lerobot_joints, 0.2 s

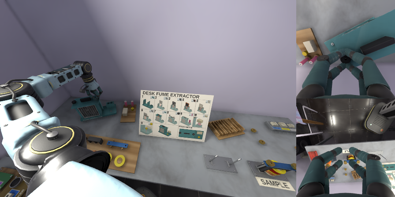R joints -11 125 3 85 -55 85 63, 432 -496 323, 0 0 -100, -41 91 0, 15, tips 19 -16 131, 19 16 131, -19 16 131, -19 -15 131. L joints 70 98 -77 75 95 -84 -87, 333 653 167, 0 -1 -100, -43 90 -1, 0, tips 20 3 129, 19 -4 130, -19 -3 129, -19 4 130. Torso joints 740. Base. Head 36 42. Camera 120 50 627, 60 44 -67, 59 -81 0
{"right_j1.pos": -11.3, "right_j2.pos": 124.7, "right_j3.pos": 3.4, "right_j4.pos": 84.8, "right_j5.pos": -55.3, "right_j6.pos": 84.6, "right_j7.pos": 63.5, "right_grip.pos": 14, "right_thumb_x.pos": 18.6, "right_thumb_y.pos": -15.6, "right_thumb_z.pos": 130.7, "right_index_x.pos": 18.6, "right_index_y.pos": 15.7, "right_index_z.pos": 130.9, "right_middle_x.pos": -18.6, "right_middle_y.pos": 15.6, "right_middle_z.pos": 131.3, "right_ring_x.pos": -18.6, "right_ring_y.pos": -15.3, "right_ring_z.pos": 131.2, "left_j1.pos": 70.5, "left_j2.pos": 98.0, "left_j3.pos": -77.4, "left_j4.pos": 75.3, "left_j5.pos": 94.7, "left_j6.pos": -83.9, "left_j7.pos": -87.1, "left_grip.pos": 0, "left_thumb_x.pos": 19.5, "left_thumb_y.pos": 2.7, "left_thumb_z.pos": 129.2, "left_index_x.pos": 18.6, "left_index_y.pos": -4.3, "left_index_z.pos": 129.9, "left_middle_x.pos": -18.6, "left_middle_y.pos": -2.8, "left_middle_z.pos": 129.4, "left_ring_x.pos": -18.6, "left_ring_y.pos": 4.2, "left_ring_z.pos": 130.5, "t1.pos": 739.7, "forward.pos": 0.0, "left.pos": 0.0, "turn_left.pos": 0.0, "pan.pos": 35.9, "tilt.pos": 41.9}

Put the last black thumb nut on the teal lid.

{"right_j1.pos": -11.3, "right_j2.pos": 124.7, "right_j3.pos": 3.4, "right_j4.pos": 84.7, "right_j5.pos": -55.3, "right_j6.pos": 84.6, "right_j7.pos": 63.5, "right_grip.pos": 14, "right_thumb_x.pos": 18.6, "right_thumb_y.pos": -15.3, "right_thumb_z.pos": 130.8, "right_index_x.pos": 18.6, "right_index_y.pos": 16.4, "right_index_z.pos": 131.0, "right_middle_x.pos": -18.6, "right_middle_y.pos": 15.6, "right_middle_z.pos": 131.4, "right_ring_x.pos": -18.6, "right_ring_y.pos": -16.2, "right_ring_z.pos": 131.3, "left_j1.pos": 69.5, "left_j2.pos": 97.8, "left_j3.pos": -76.5, "left_j4.pos": 75.4, "left_j5.pos": 94.3, "left_j6.pos": -84.2, "left_j7.pos": -125.7, "left_grip.pos": 0, "left_thumb_x.pos": 18.9, "left_thumb_y.pos": -6.3, "left_thumb_z.pos": 124.3, "left_index_x.pos": 18.6, "left_index_y.pos": 12.4, "left_index_z.pos": 120.5, "left_middle_x.pos": -18.6, "left_middle_y.pos": 12.5, "left_middle_z.pos": 120.7, "left_ring_x.pos": -18.6, "left_ring_y.pos": -12.8, "left_ring_z.pos": 120.9, "t1.pos": 739.8, "forward.pos": 0.1, "left.pos": 0.0, "turn_left.pos": 0.0, "pan.pos": 35.9, "tilt.pos": 41.9}
